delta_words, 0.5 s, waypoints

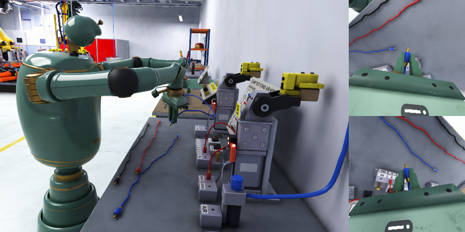R 3 299 1023, -2 97 23, -57 -20 79, 15. L 32 298 1463, -6 97 -22, 65 21 73, 14. Base. Camera 494, 1 27 96, 100 -3 0

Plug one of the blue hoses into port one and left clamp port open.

R right 71 down 13 away 89 tipaway 12 cw 10 tipright 23 close 15 L right 61 down 14 near 47 tipnear 14 ccw 8 tipright 22 close 14 B500500500
